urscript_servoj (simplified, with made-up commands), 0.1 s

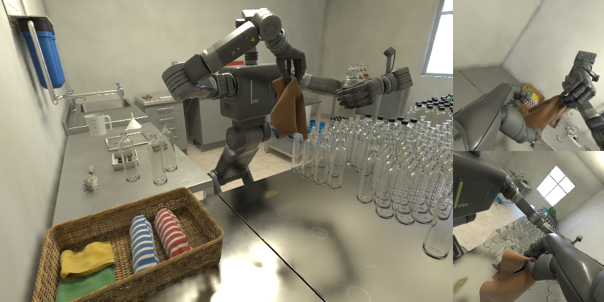R joints 105 54 -70 103 136 -80 -39, 354 -133 500, 3 19 -98, -15 97 18, 0, tips 13 49 121, 24 53 125, 3 56 126, -13 49 122, -27 51 109. L joints 78 23 -59 63 141 -77 13, 475 -11 458, -79 -57 -24, -59 81 0, 62, tips 15 -9 125, 21 -85 125, 4 -87 125, -13 -87 122, -28 -89 109. Torso joints 363. Base. Camera 944 -806 604, -77 52 -38, 57 82 -4
right: servoj([1.8308, 0.9347, -1.2142, 1.8033, 2.3728, -1.3894, -0.6838])
right: rq_move(255)
right: set_thumb([0.013, 0.049, 0.121])
right: set_index([0.024, 0.053, 0.125])
right: set_middle([0.003, 0.056, 0.126])
right: set_ring([-0.013, 0.049, 0.122])
right: set_little([-0.027, 0.051, 0.109])
left: servoj([1.3617, 0.3965, -1.0250, 1.1027, 2.4551, -1.3453, 0.2188])
left: rq_move(90)
left: set_thumb([0.015, -0.009, 0.125])
left: set_index([0.021, -0.085, 0.125])
left: set_middle([0.004, -0.087, 0.125])
left: set_ring([-0.013, -0.087, 0.122])
left: set_little([-0.028, -0.089, 0.109])
set_torso([0.363])
set_base([0.000, 0.000, 0.0000])

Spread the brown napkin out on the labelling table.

right: servoj([1.8916, 0.9855, -1.2593, 1.8380, 2.3276, -1.3505, -0.5719])
right: set_thumb([0.019, 0.068, 0.110])
right: set_index([0.020, 0.038, 0.118])
right: set_middle([0.004, 0.046, 0.121])
left: servoj([1.3472, 0.4261, -1.0241, 1.1447, 2.4428, -1.2960, 0.2371])
left: rq_move(103)
left: set_thumb([0.015, -0.014, 0.125])
left: set_index([0.021, -0.082, 0.125])
left: set_middle([0.004, -0.086, 0.125])
left: set_ring([-0.013, -0.085, 0.122])
left: set_little([-0.028, -0.086, 0.109])
set_torso([0.362])
